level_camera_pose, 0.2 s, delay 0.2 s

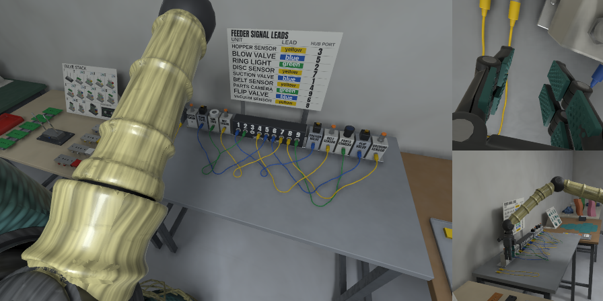R -272 617 870, 0 100 0, 96 0 -28, 42. Base. Camera 722, -5 70 71, 100 7 0
R432654468500600500596500472042 B500500500

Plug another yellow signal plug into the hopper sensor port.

R426654480500600500597500474042
